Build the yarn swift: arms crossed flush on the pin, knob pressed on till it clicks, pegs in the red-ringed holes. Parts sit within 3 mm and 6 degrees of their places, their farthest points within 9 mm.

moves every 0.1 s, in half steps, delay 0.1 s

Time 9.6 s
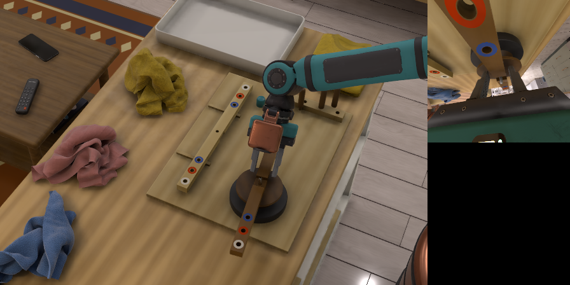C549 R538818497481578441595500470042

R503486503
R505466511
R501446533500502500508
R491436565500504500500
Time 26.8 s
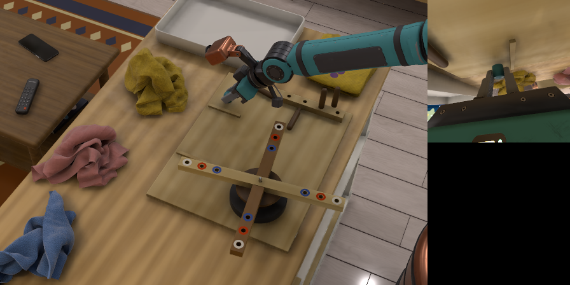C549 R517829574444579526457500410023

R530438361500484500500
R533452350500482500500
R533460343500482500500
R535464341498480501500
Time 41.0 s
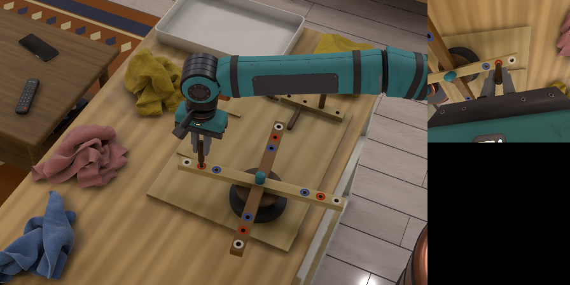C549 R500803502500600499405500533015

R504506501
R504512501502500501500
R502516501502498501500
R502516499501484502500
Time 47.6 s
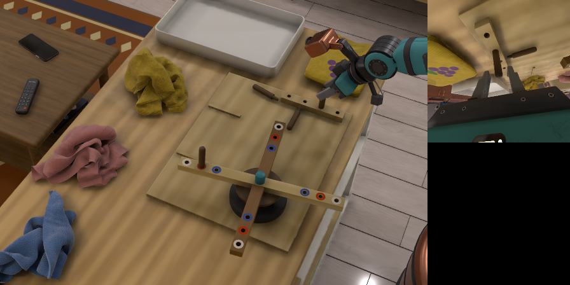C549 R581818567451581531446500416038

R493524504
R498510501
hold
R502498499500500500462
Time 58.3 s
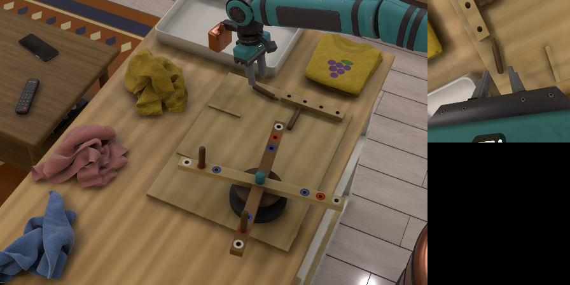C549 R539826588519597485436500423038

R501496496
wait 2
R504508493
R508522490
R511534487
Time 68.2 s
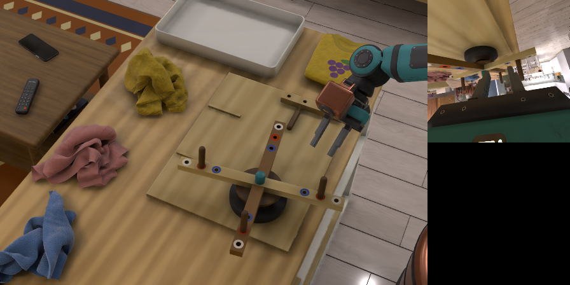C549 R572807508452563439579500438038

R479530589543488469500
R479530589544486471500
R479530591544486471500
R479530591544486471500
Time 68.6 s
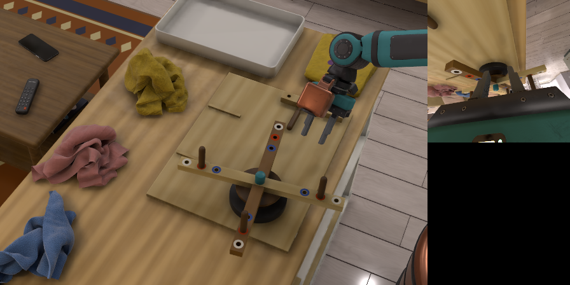C549 R568812521467582452583500444038

R479528591544488473500
R479528591544488473500
R479528591545488475500
R479526591545488475500
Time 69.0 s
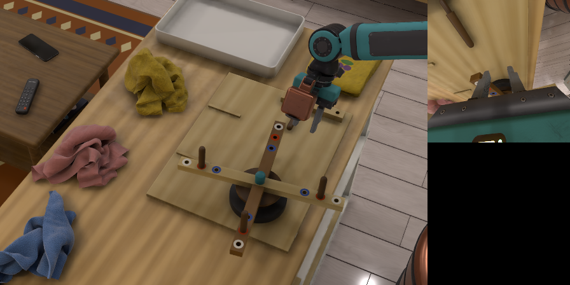C549 R565817535483594470586500450038

R482528584542488478500
R483528575538490481500
R488532561531492485500
R490532546526494489500
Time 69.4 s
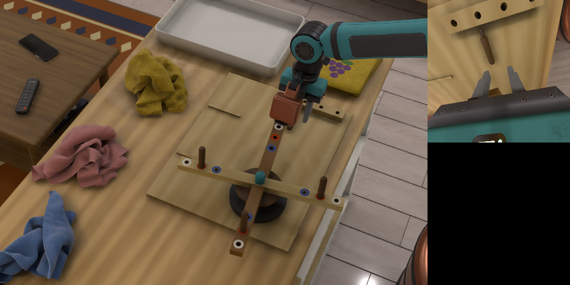C549 R562821548496599490589499455038

R494528531517496493500
R496522516
R500512506506498498500
R501508502
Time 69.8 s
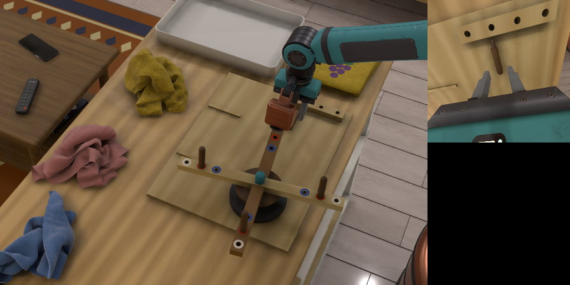C549 R561826553500600499590500457038

hold
R501500498500500500500
hold
hold
hold
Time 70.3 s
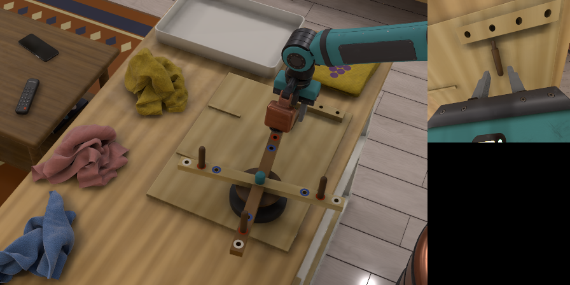C549 R561827553500600500590500457038

hold
hold
R501496498
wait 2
R501516498
R501536498
R501548498500502500500
R501544498
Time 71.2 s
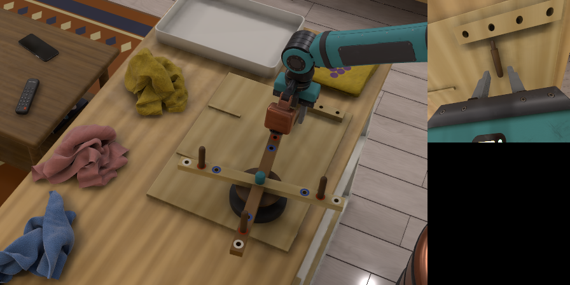C549 R561830553500600500590500457038

R503528497
R504514499
R502504499
R502500499501500502462
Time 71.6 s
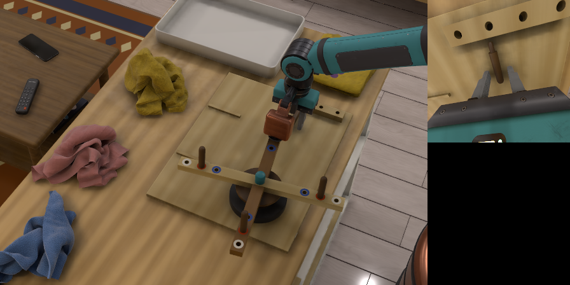C549 R561835553500600500590500456038

hold
hold
hold
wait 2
R499472498
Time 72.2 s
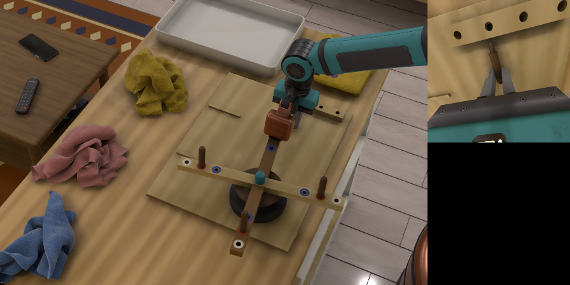C549 R561835553500600500590500456015

R499444498
R499402498
R501370498498500501500
R499354490490500503500
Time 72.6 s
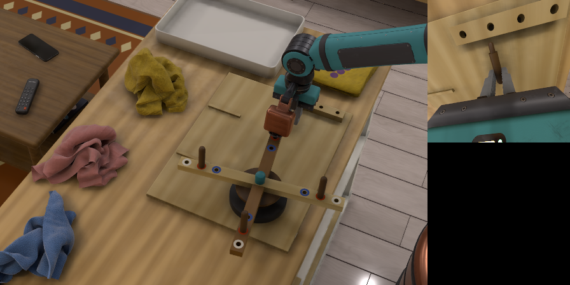C549 R561829553500600500590500456015

R495356483481502507500
R489384474469504515500
R485420467460506519500
R483454461454508523500
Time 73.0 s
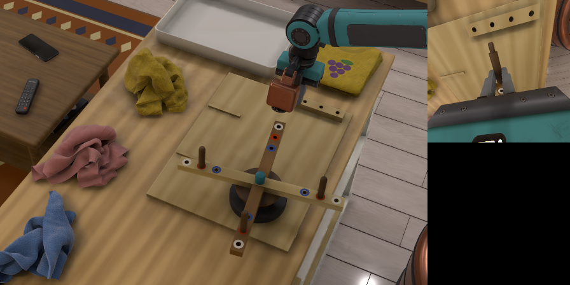C549 R560808551496600493590500456015

R482472459451508526500
R482480459451508526500
R482482459450508528500
R481482460452508528500
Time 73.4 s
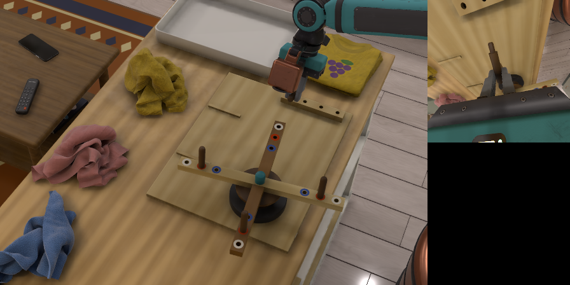C549 R557802546484594470588500452015

R481482460452508528500
R481480460452508528500
R481480462452508530500
R481478462452508530500
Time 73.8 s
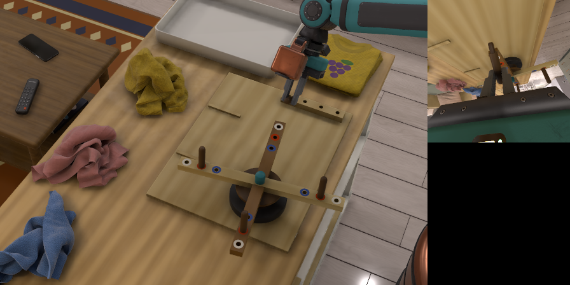C549 R554800540469580449586500449015

R484478463452508530500
R484478463452508530500
R484478465453508532500
R482478466455508531500
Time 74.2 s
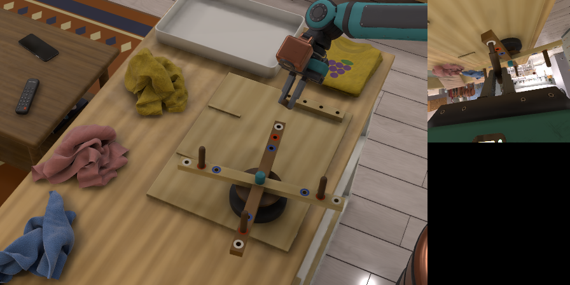C549 R551797534456559433584500445015

R483476467455508531500
R483476467455508531500
R485478469455508533500
R488486470457508533500
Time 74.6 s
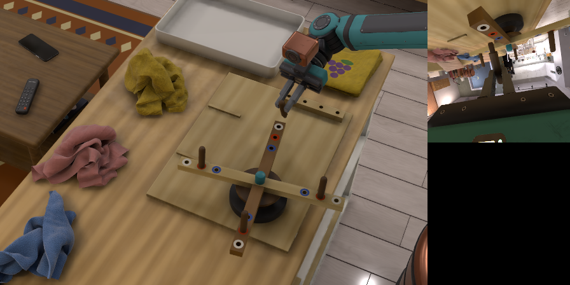C549 R548794529445534423581500442015

R489496474462508529500
R492514479469506523500
R494528485476504517500
R497532488485502513500
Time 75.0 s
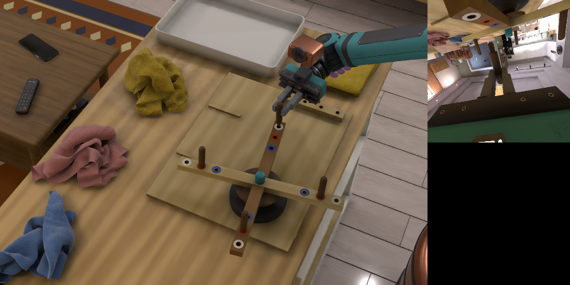C549 R546793525439508421579500438015

R498528492
R501518496
hold
hold
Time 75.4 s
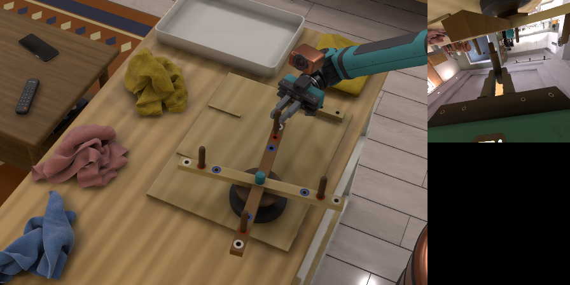C549 R546798524438500422578500438015

R501500498
hold
hold
R501506498
R503514497
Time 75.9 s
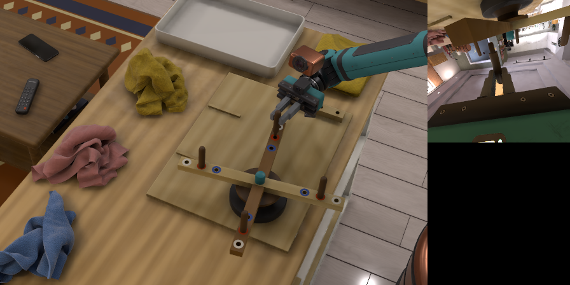C549 R546799524438500422578500438015

R503520497
R501522498
R501522498
R501522498
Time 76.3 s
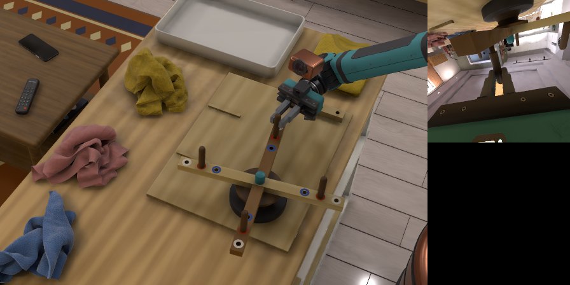C549 R546802524438500422578500438015

R501522498
R501520498
hold
hold
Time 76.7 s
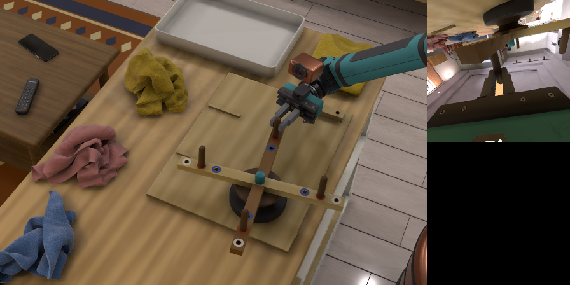C549 R546805524438499422578500438015

R501504498
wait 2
R501498498
R501496498501500498515
hold
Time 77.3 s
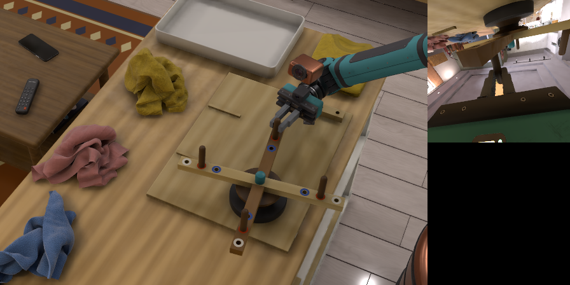C549 R546806524438499422578500438015

hold
R501496498500500500500
R502494501
R511486509
